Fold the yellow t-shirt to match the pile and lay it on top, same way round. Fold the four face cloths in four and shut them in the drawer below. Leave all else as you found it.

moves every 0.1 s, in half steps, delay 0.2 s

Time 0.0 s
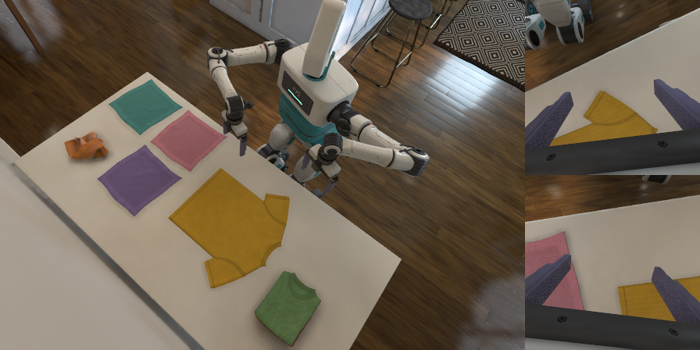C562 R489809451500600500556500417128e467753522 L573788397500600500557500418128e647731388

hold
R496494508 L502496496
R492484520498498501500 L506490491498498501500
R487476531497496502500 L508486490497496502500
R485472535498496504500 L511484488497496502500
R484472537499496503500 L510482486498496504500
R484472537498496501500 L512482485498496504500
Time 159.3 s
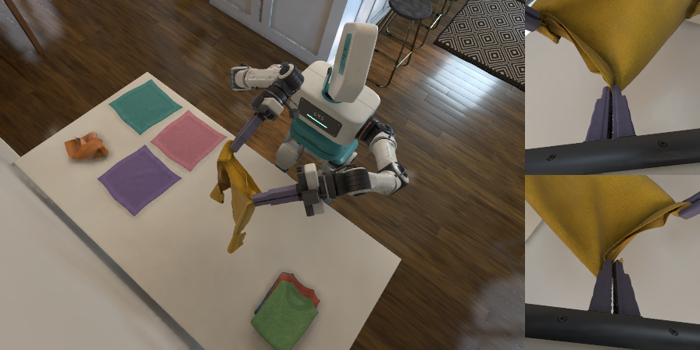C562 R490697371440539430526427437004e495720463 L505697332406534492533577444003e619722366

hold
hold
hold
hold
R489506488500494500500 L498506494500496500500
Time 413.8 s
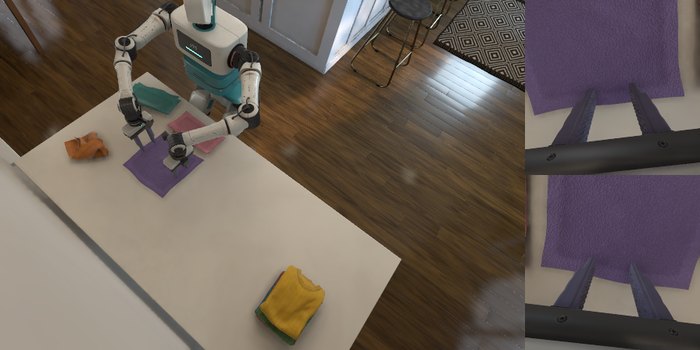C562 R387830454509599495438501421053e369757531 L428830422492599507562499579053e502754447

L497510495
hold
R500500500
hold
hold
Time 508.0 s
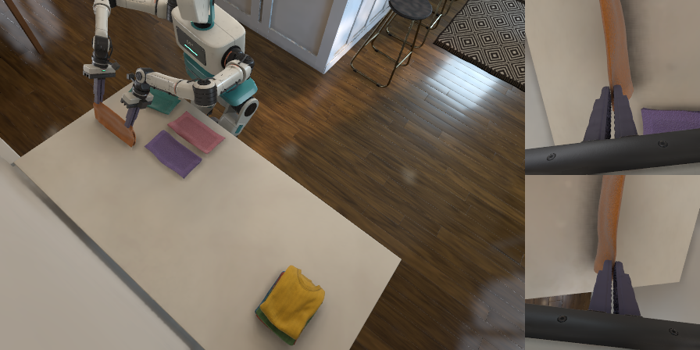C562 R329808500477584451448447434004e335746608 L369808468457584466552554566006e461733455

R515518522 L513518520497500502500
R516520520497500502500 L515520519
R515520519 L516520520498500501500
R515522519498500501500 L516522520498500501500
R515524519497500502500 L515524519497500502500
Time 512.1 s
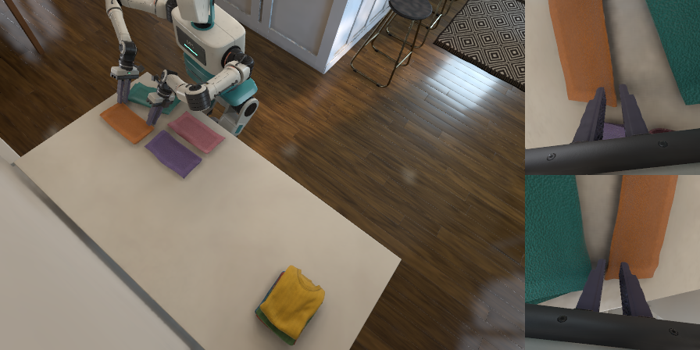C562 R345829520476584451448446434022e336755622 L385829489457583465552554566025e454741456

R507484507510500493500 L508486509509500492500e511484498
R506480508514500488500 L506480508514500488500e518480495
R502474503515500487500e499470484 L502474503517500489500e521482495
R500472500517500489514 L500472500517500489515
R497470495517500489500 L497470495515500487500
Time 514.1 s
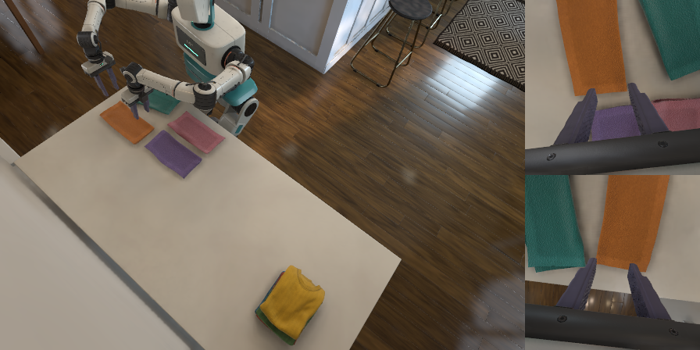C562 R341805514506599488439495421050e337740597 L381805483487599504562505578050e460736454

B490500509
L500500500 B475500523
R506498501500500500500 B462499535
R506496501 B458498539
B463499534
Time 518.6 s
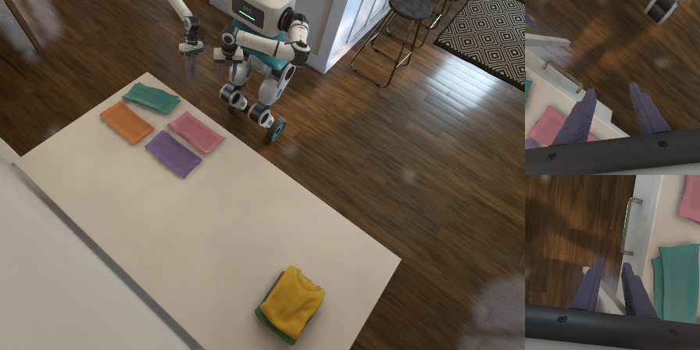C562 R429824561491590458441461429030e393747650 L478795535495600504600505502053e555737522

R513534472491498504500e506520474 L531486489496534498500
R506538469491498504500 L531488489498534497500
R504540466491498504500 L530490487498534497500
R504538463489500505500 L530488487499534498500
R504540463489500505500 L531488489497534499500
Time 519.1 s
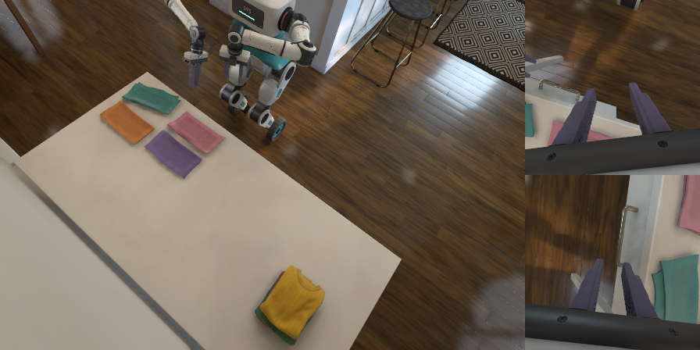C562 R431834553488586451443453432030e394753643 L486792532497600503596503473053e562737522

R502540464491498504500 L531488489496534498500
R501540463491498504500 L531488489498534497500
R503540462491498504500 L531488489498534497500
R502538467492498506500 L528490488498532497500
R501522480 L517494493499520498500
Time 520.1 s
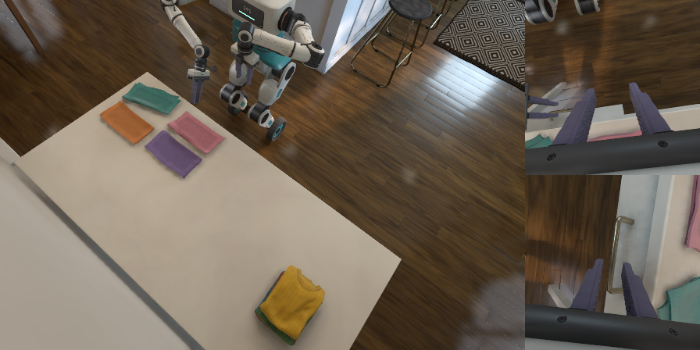C562 R432848541484579441448443437030e399766634 L497788528500600500576500435053e570739522

R498508494
R497510492
R498510494e504500492
R498510494498500501500
R500508493
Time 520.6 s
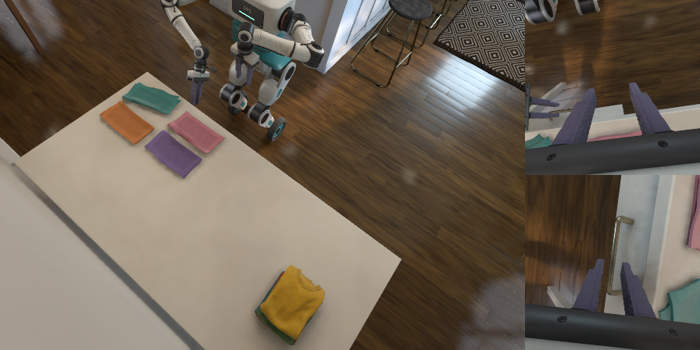C562 R432850539485579441447443437027e399767633 L497788528500600500577500436053e570739522

R498508494
R498508494
R498510494
R498510494
R498508494
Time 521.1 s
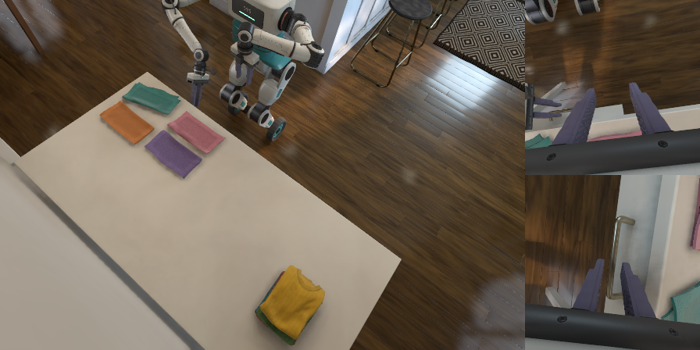C562 R431852537484579441447442437027e400768632 L497788528500600500577500436053e570739522

R498508494
R498510494
R500510493
R498508494
R498508494
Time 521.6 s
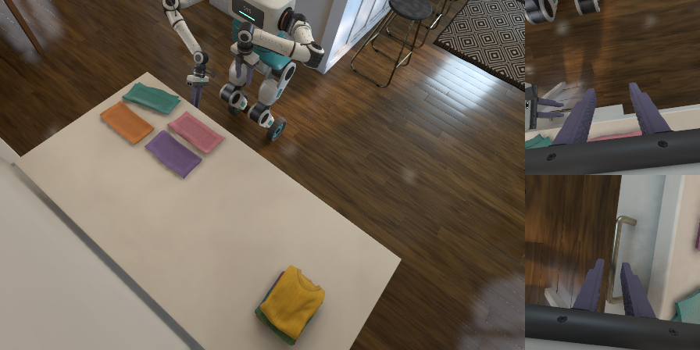C562 R431855535484579441447442437027e401770631 L497788528500600500577500436053e570739522

R498510494
R498510494
R498508494
R500508493
R497508492
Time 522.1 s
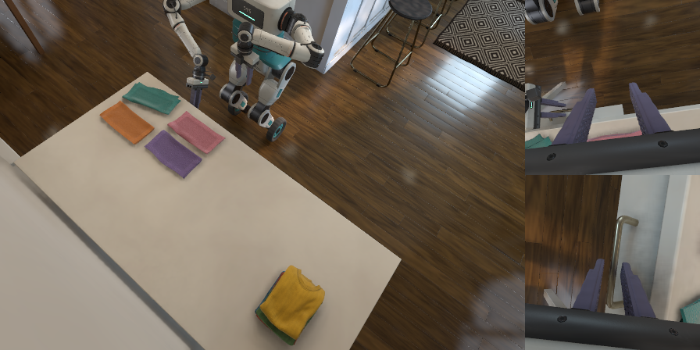C562 R430857534484579441447442437027e402772630 L497788528500600500577500436053e570739522

R498508494
R499506496
hold
hold
hold
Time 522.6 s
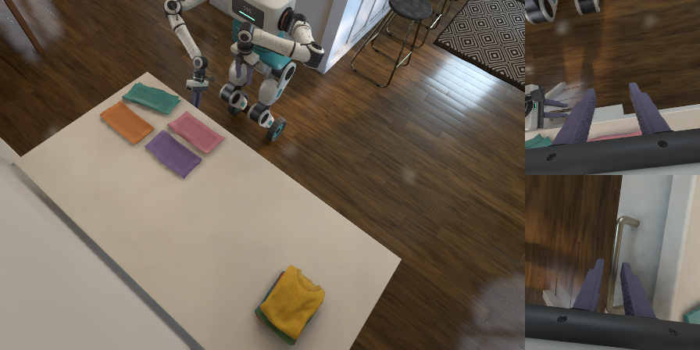C562 R430859532484579441447442437027e403773629 L497788528500600500577500436053e570739522

R500500500500502500473
hold
hold
hold
hold
hold
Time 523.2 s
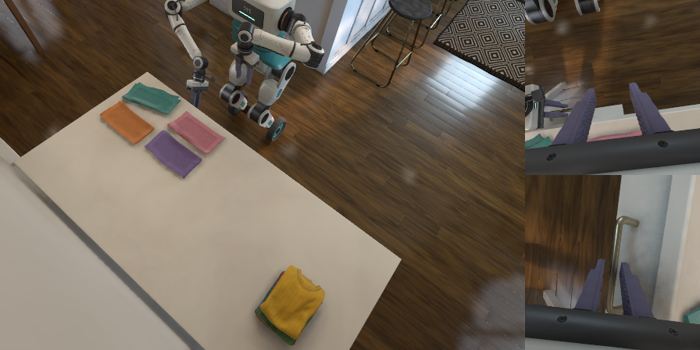C562 R430859532484579441447442438012e403773629 L497788528500600500577500436053e570739522

hold
hold
R502502503
R504502507
R508502512
R511502512
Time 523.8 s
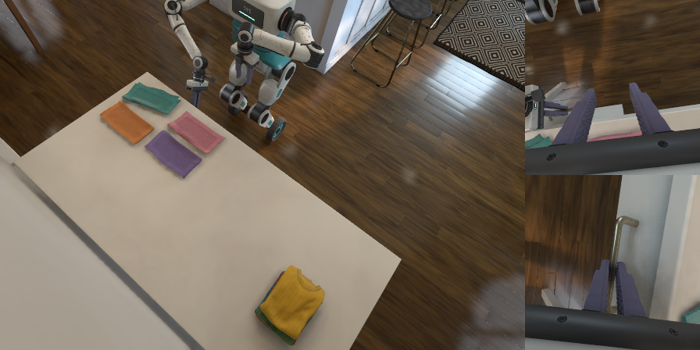C562 R430859532484579441449442437012e403772629 L497788528500600500577500436053e570739522

R512502514501502497500
R513502515
R513502515
R513502515
R512502514
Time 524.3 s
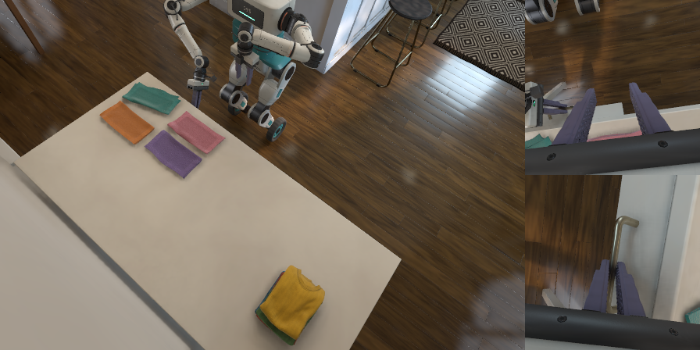C562 R432859534484579440449442437012e403773630 L497788528500600500577500436053e570739522

R511502512
R510502510
R508502509
R508502509
R510502510
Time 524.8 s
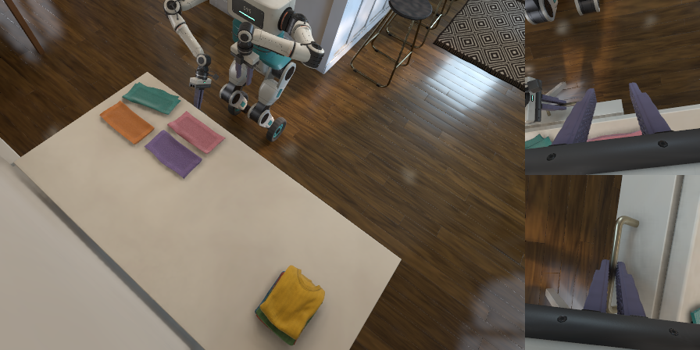C562 R434859537484579441449442437012e402774631 L497788528500600500577500436053e570739522

R510502510
R510502510
R508502509
R508502509
R510502510
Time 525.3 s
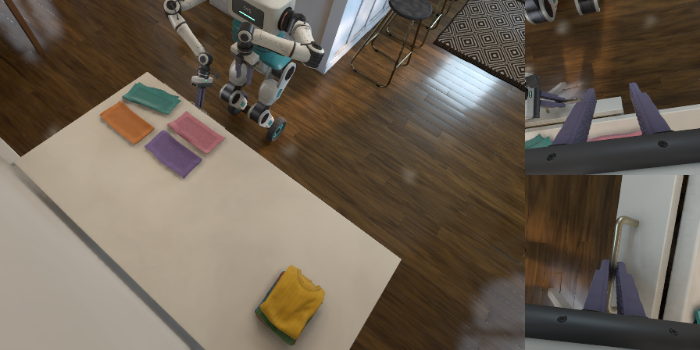C562 R436859540484579441449442437012e402774631 L497788528500600500577500436053e570739522

R510502510
R508502509
R508502509
R510502510
R510502510
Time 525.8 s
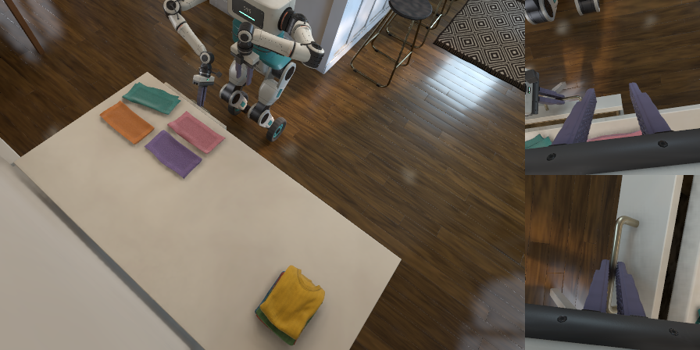C562 R438859542484579441449442437012e401775632 L497788528500600500577500436053e570739522

R508502509
R508502509
R508502509
R511502509
R511502509
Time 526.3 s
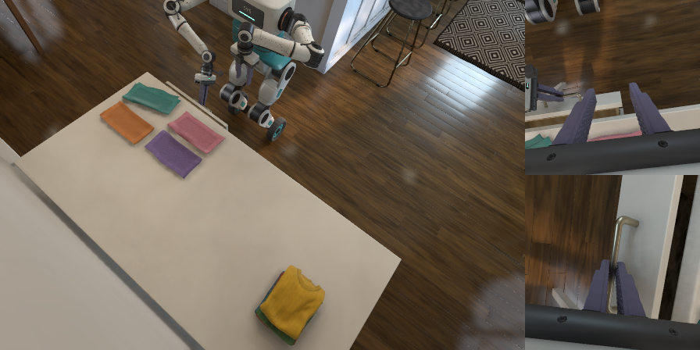C562 R440859545484579441449442437012e401775633 L497788528500600500577500436053e570739522

R511502509
R510502508
R510502508
R511502509
R511502509501500497500
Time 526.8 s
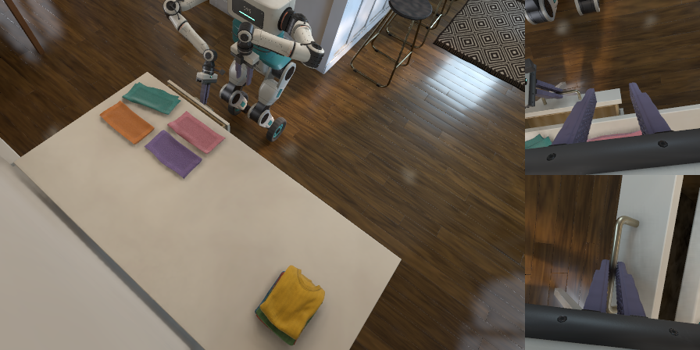C562 R442859547484579441449442437012e401776633 L497788528500600500577500436053e570739522

R511502509
R511502509
R511502509
R511502509
R511502509
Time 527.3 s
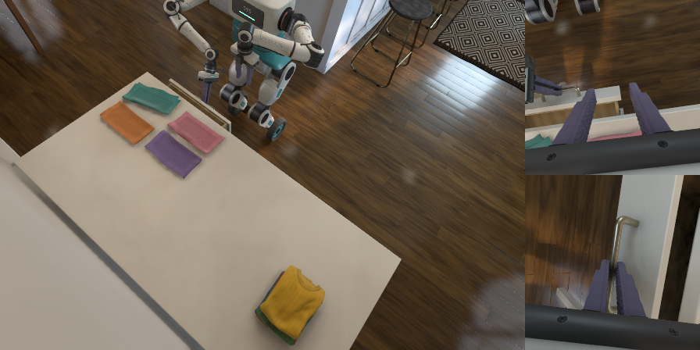C562 R444859550484579441449442437012e401777634 L497788528500600500577500436053e570739522

R511502509
R510502508
R510502508
R511502509
R511502509
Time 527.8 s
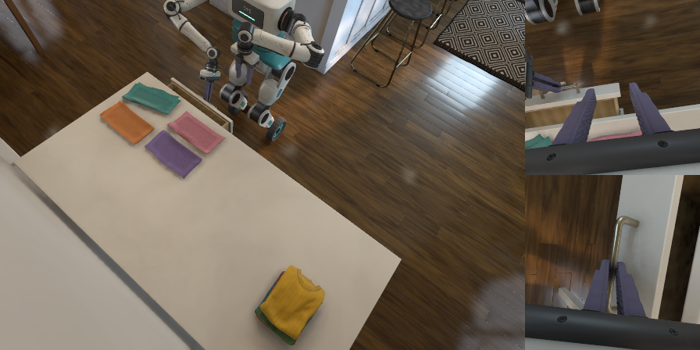C562 R446859552484579441449442436012e401778634 L497788528500600500577500436053e570739522

R511502509
R511502509
R511502509
R511502509
R513502508
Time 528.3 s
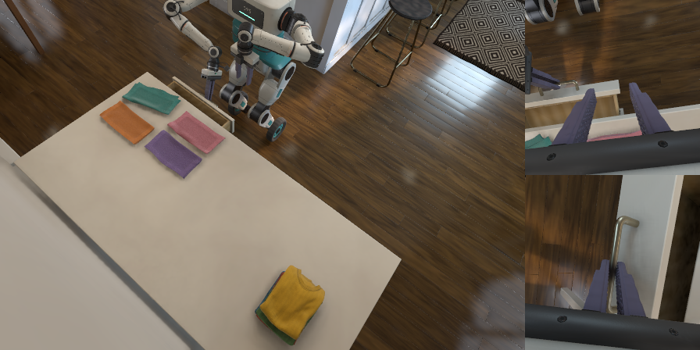C562 R448859555484579441449442437012e401779635 L497788528500600500577500436053e570739522

R513502508
R513502508
R512502507
R512502507
R513502508
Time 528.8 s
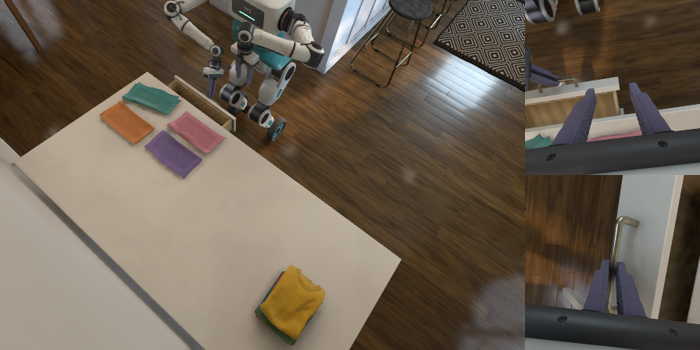C562 R450859557484579441449442437012e401779635 L497788528500600500577500436053e570739522

R514502510
R513502508
R512502507
R513502508
R514502510
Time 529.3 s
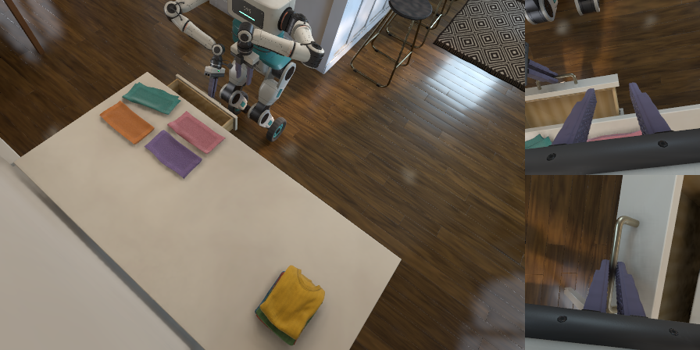C562 R452859559484579441449442437012e401780635 L497788528500600500577500436053e570739522

R513502508502500499500
R513502508
R513502508
R513502508
R513502508
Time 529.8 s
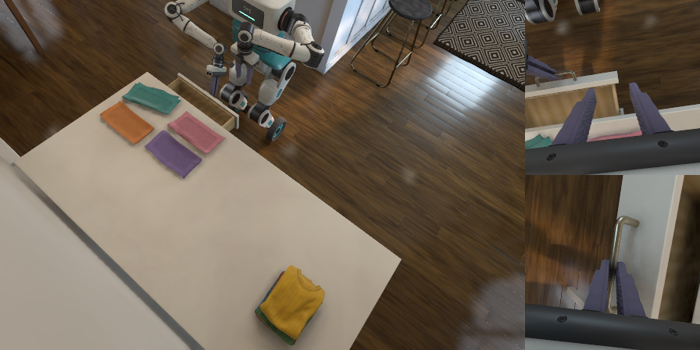C562 R454859562484579441449442436012e402781635 L497788528500600500577500436053e570739522

R513502508
R513502508
R512502507
R513502508
R514502507
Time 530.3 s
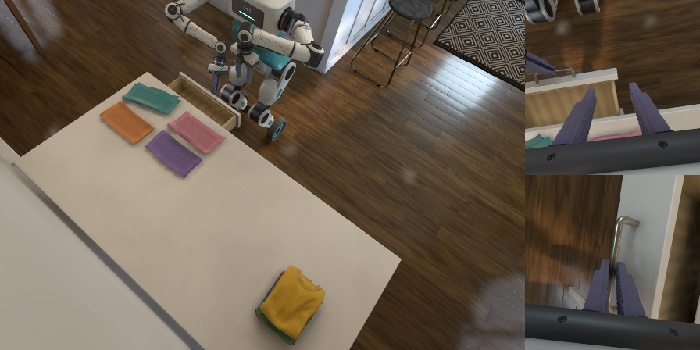C562 R456859564484579441449442436012e402782635 L497788528500600500577500436053e570739522

R514502507
R514502507
R514502507
R514502507
R514502507
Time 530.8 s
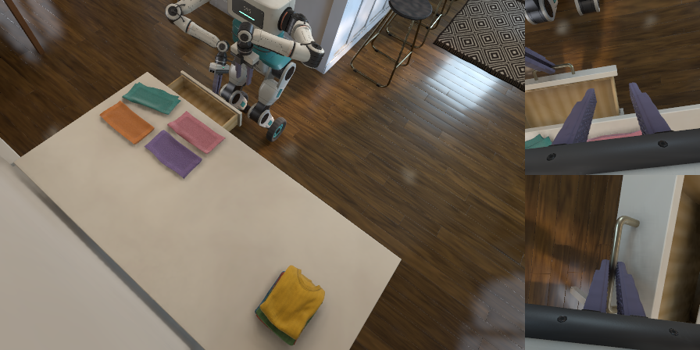C562 R458859567484579441449442436012e403784635 L497788528500600500577500436053e570739522

R514502507
R514502507
R514502507
R514502507
R514502507501498497500
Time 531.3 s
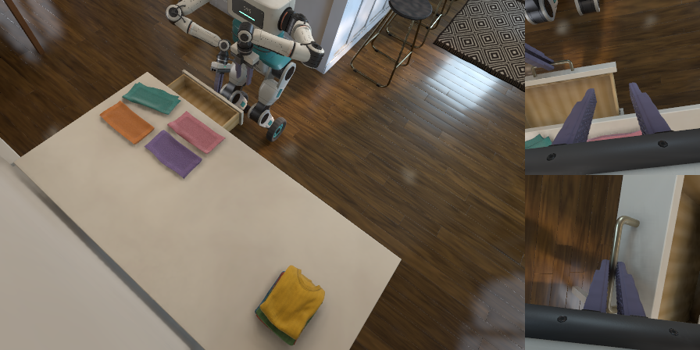C562 R460859569484579441449442436012e403785635 L497788528500600500577500436053e570739522

R514502507
R516502509
R516502509
R514502507
R514502507
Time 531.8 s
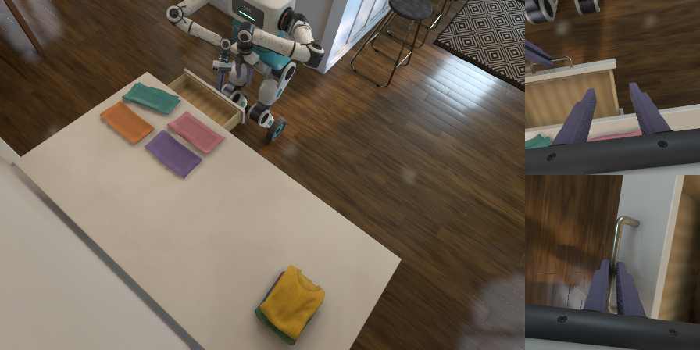C562 R462859571484579442449443436012e404786635 L497788528500600500577500436053e570739522

R513502505
hold
hold
R507502500
R511500502
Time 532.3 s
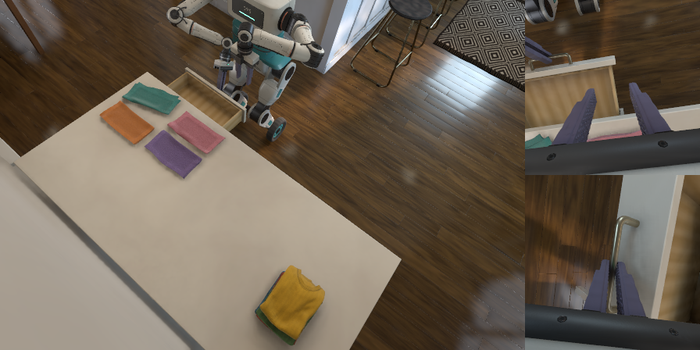C562 R463859573484579442449443436012e404787634 L497788528500600500577500436053e570739522

R514500507
R517500510
R517500510
R517500510
R517500510
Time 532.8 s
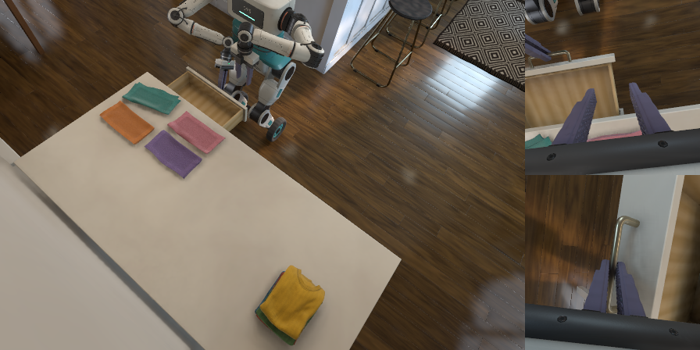C562 R465859576484580442449443436012e405788634 L497788528500600500577500436053e570739522

R513500505
hold
hold
R500500500500500500500
hold
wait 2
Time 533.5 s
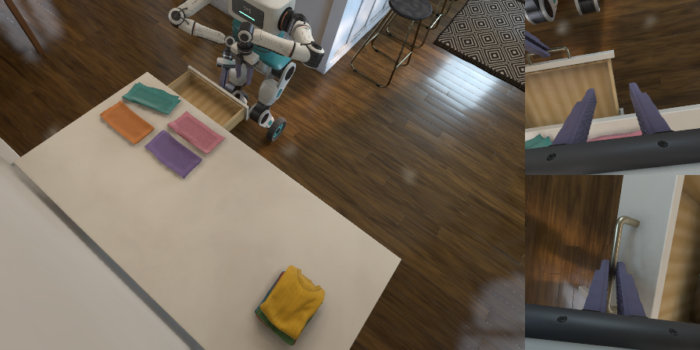C562 R466859577484580442449443436012e406786631 L497788528500600500577500436053e570739522

R503500498499500498515e503484486
R507500496e503472476
R507500496499498498500e503480483
Re502490492
R500498500
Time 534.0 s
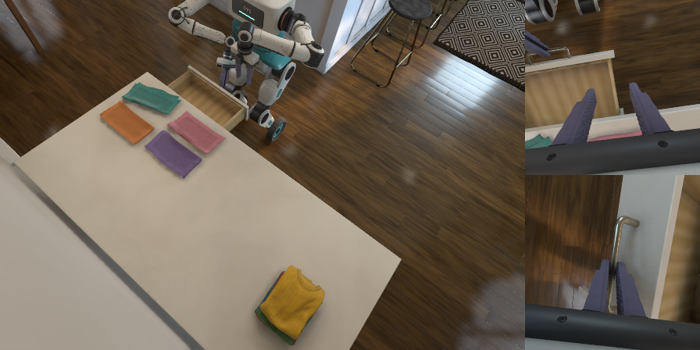C562 R467859577485579441449443436027e407782628 L497788528500600500577500436053e570739522

R501494504
R500490507502502496500
R502484511504502495500
R503480512505500494500
R503478515505500494500
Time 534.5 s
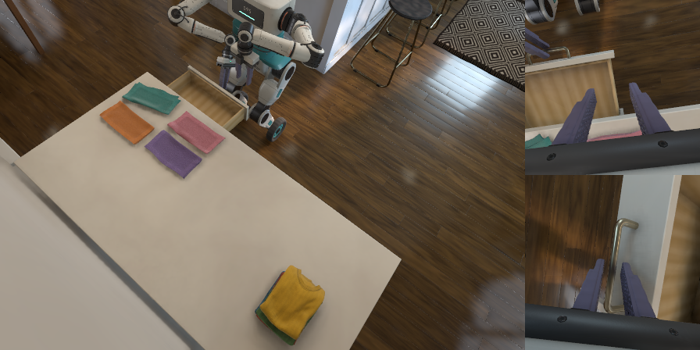C562 R468856579487581443447446435027e406781629 L497788528500600500577500436053e570739522

R501474516505502494500
R498474516505502494508
R495472513510500493500
R493470514516500492500
R488466515518502490500
